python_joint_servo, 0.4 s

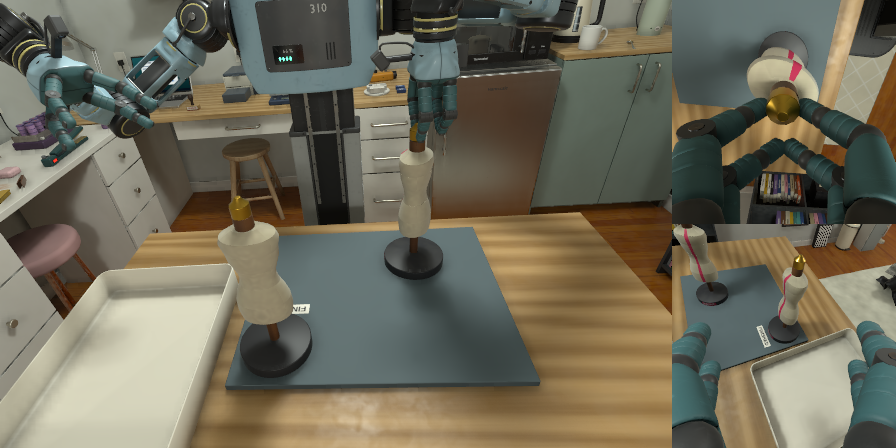R joints 26 48 8 108 -83 88 -134, 496 -255 1158, 40 75 -52, 91 -39 13, 112, tips 19 -66 131, 19 66 131, -19 66 131, -19 -66 131. L joints 89 57 -74 113 96 -104 62, 431 224 1087, 0 0 -100, -100 -9 0, 18, tips 19 16 131, 19 -18 131, -19 -6 127, -19 6 127. Torso joints 734. Base. Camera 1032 118 1322, -82 -8 -56, -4 100 -9
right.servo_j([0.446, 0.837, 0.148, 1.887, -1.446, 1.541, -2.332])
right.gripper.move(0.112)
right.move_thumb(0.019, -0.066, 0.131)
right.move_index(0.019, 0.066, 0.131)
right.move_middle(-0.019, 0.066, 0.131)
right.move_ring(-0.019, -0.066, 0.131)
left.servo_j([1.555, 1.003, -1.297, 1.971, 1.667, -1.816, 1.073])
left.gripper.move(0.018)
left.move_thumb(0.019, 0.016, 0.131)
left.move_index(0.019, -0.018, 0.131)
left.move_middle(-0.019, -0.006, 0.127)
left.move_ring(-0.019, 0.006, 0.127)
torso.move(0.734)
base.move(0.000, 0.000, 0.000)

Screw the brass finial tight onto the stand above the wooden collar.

right.servo_j([0.445, 0.838, 0.150, 1.889, -1.445, 1.542, -2.331])
left.servo_j([1.544, 0.946, -1.287, 1.903, 1.642, -1.821, 0.048])
left.gripper.move(0.003)
left.move_thumb(0.019, 0.004, 0.126)
left.move_index(0.019, 0.001, 0.123)
left.move_middle(-0.019, 0.001, 0.124)
left.move_ring(-0.019, -0.001, 0.124)
